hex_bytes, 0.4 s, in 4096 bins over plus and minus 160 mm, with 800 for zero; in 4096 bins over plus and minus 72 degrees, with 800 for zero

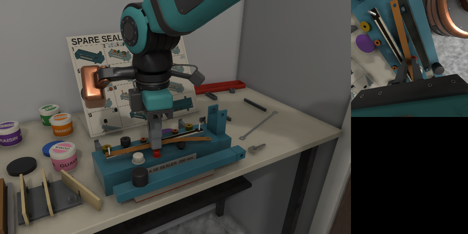R -42 298 489, 0 100 1, 30 1 -95, 14. Camera 379, 0 45 89, 100 0 0

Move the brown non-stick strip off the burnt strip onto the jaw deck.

7AC7F761C800800800EAB
